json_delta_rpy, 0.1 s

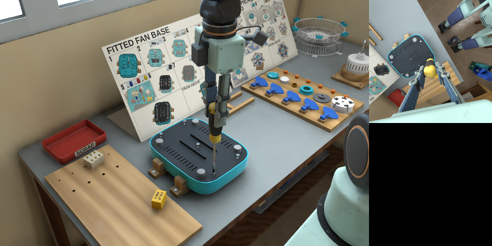R 378 -34 1029, 0 -1 -100, -93 37 0, 31. Base. Camera -25 461 1469, 57 -57 -59, -71 -70 -1

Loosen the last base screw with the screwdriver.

{"arm": {"position": {"x": 0.0, "y": -0.1, "z": -0.7}, "rotation": {"roll": 0.0, "pitch": 0.1, "yaw": -0.1}, "grip": 0.16}}
